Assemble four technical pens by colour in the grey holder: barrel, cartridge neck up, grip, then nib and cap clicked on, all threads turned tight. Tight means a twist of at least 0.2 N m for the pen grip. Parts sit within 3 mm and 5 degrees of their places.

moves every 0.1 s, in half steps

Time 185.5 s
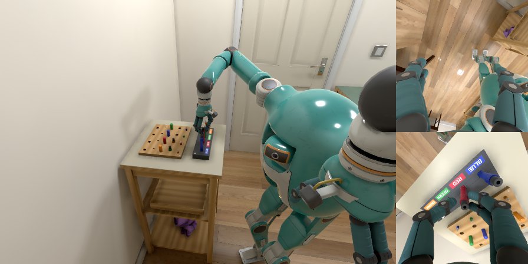C533 R506639467499600500429499429021t500481645i512519647m488518647e542566531 L549579298500600500475500597126t500575645i512426647m488426647e619542283

hold
hold
R500500498500502500500t500503501i500495500m500496500
R500500498500506500500t500504501i500494500m500495500
R500500500500512500500t500504500i500494500m500495500
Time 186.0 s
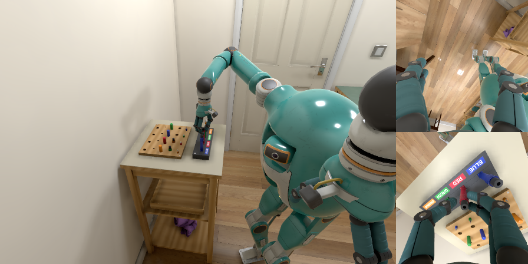C533 R506639467499600499429499429016t500483646i512516647m488516647e542566531 L549579298500600500475500597126t500575645i512426647m488426647e619542283

R500500500500518500500t500506500i500494500m500495500
R500500500500530500500t500506500i500494500m500495500
R500500498500548500500t500503500i500494500m500495500
R502502498500576500500t500502499i500497499m500498499
R502502498500598500500t500506497i500495497m500496498
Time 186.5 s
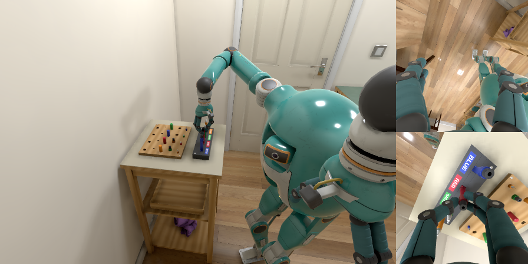C533 R506639467499600500408499462008t500486646i512511648m488512647e542566531 L549579298500600500475500597126t500575645i512426647m488426647e619542283

R502502498500608498500t500509496i500494497m500494497
R502500496500612498500t500507497i500495498m500495498
R500500496500614500500
R498500496500614500500t500507497i500495498
R498500496500614500500t500508497i500494498m500494498
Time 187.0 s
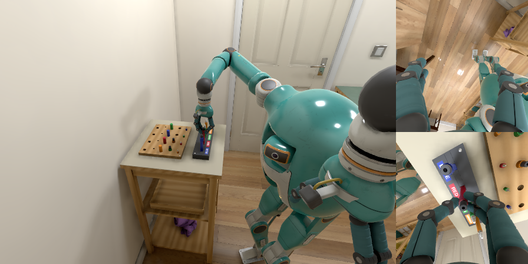C533 R506639466500600500419500559007t500487646i512511647m488511647e540567531 L549579298500600500475500597126t500575645i512426647m488426647e619542283

R498502496500612500500t500509496i500493497
R498502498500610500500
R496500498500612500500
R496500498500612500500m500493497e498494498
R496500500500612500500
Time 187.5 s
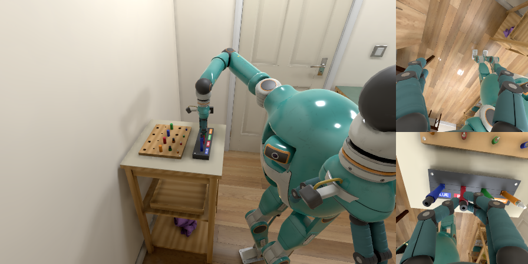C533 R505640465500600500509500600006t500488645i512511647m488511647e539567530 L549579298500600500475500597126t500575645i512426647m488426647e619542283

R496500500500612500500t500507497i500495498m500494498
R496502502500614500500t500506498m500495498
R496500502500612500500t500507497
R496500502500612500500
R498500502500614500500m500494498
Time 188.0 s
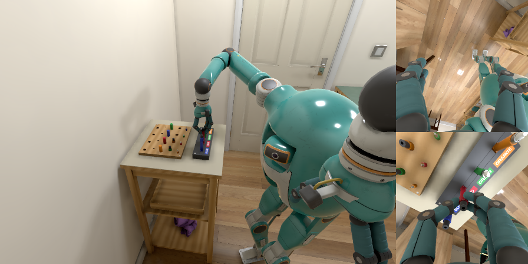C533 R504640466500600499590500543006t500488645i512511647m488512647e539567530 L549579298500600500475500597126t500575645i512426647m488426647e619542283

R500500504500614500500
R500500504500612500500t500508497i500494498
R500500504500612500500i500493497m500493497
R500502504500612500500
R502502504500612500500t500506498i500495498m500495498
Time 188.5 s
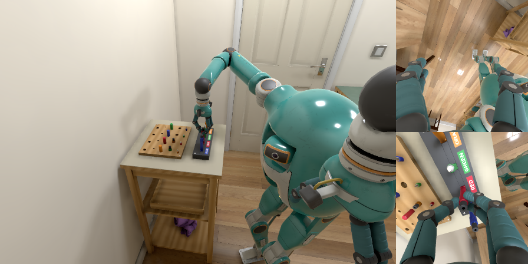C533 R504640467499600499583500444006t500488645i512510646m488511646e540567531 L549579298500600500475500597126t500575645i512426647m488426647e619542283

R502500504500612500500t500507497m500495498
R502500504500614500500
R504500502500612500500t500508497i500495498m500494498
R504500502500604500500t500507497
R502500500500566500500m500495498
